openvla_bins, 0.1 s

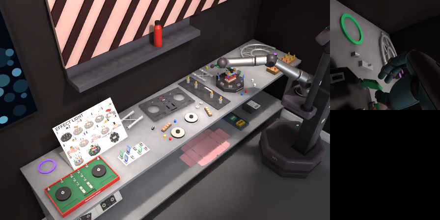R 541 -345 2594, 51 51 69, 13 -84 53, 20, tips 15 29 124, 24 64 125, 6 64 125, -10 40 66, -21 39 60. Base. Camera 1588, -1 -75 -67

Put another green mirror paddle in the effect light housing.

128 128 129 128 128 128 53 128 128 128 128 128 128 128 128 128 128 128 128 128 128 128 128 128 128
